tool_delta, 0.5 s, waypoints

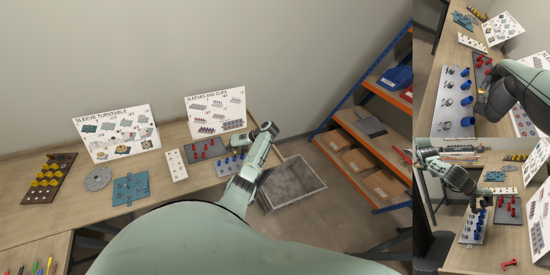R 173 791 506, -2 100 5, -97 -3 22, 2, tips 23 40 128, 24 69 131, 8 53 84, -13 49 74. Base. Head -17 52. Camera 884, 0 79 62, 100 0 0

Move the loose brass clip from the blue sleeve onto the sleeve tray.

R526593493482442481498t500502499i500499499m500500501r500500501 B500500500
